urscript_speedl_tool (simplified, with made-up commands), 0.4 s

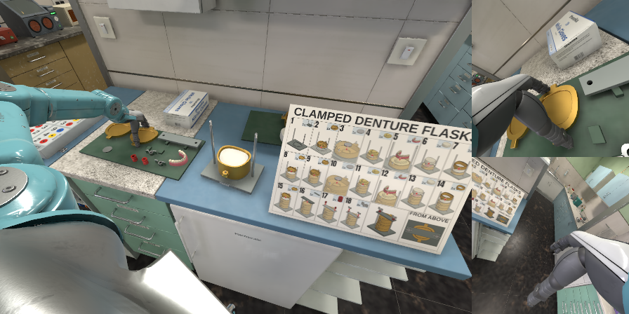R 489 89 -227, 0 100 0, 64 0 77, 96, tips 15 -12 123, 21 106 124, 4 106 125. L -370 501 642, 0 100 0, 5 0 -100, 96, tips 15 11 123, 24 -105 125, 7 -105 125. Base. Head 40 44. Camera 523, 0 70 72, 100 0 0

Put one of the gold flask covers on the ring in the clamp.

right: speedl(in_tool([0.000, 0.000, 0.000, 0.00, 0.00, 0.00]), a=5)
right: rq_move(0)
right: set_thumb([0.000, 0.000, 0.000])
right: set_index([0.000, 0.000, 0.000])
right: set_middle([0.000, 0.000, 0.000])
left: speedl(in_tool([0.000, 0.000, 0.003, 0.00, 0.00, 0.00]), a=5)
left: rq_move(24)
left: set_thumb([0.001, -0.027, 0.002])
left: set_index([0.000, 0.015, 0.002])
left: set_middle([0.001, 0.016, 0.000])
set_base([0.000, 0.000, 0.000])
set_head([0.00, 0.00])
